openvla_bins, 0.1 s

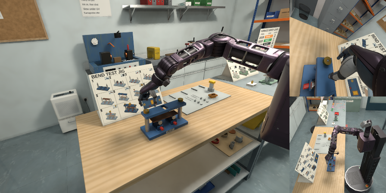R 13 37 654, 7 90 43, -98 -1 17, 33, tips 12 7 105, 12 69 106, 5 37 62, -8 34 55, -18 32 50. Base. Camera 472, -6 -90 -43

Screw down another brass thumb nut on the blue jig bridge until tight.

128 128 127 127 116 122 78 128 128 128 128 128 128 128 128 128 128 128 128 128 128 128 128 128 128
